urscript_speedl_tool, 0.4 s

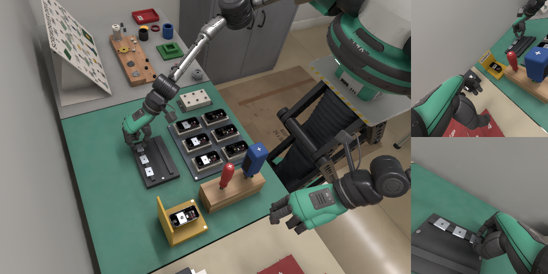R -130 758 509, 5 99 -14, -92 0 -38, 4, tips 15 33 124, 16 60 126, 6 43 74, -10 40 66, -22 39 59. L 260 585 231, 0 100 3, 98 0 20, 54, tips 15 -12 124, 23 -81 125, 6 -81 126, -10 -40 66, -21 -40 59. Base. Camera 1584, 9 80 59, 99 -11 0

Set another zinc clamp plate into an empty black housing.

speedl(in_tool([0.000, 0.000, 0.000, 0.00, 0.00, 0.00]), a=5) # right
rq_move(254) # right
set_thumb([0.000, 0.010, 0.000]) # right
set_index([0.000, -0.003, 0.000]) # right
set_middle([0.000, 0.000, 0.000]) # right
set_ring([0.000, 0.000, 0.000]) # right
set_little([0.000, 0.000, 0.000]) # right
speedl(in_tool([0.000, 0.000, 0.000, 0.00, 0.00, 0.00]), a=5) # left
rq_move(112) # left
set_thumb([0.000, 0.000, 0.000]) # left
set_index([0.000, 0.000, 0.000]) # left
set_middle([0.000, 0.000, 0.000]) # left
set_ring([0.000, 0.000, 0.000]) # left
set_little([0.000, 0.000, 0.000]) # left
set_base([0.000, 0.000, 0.000])
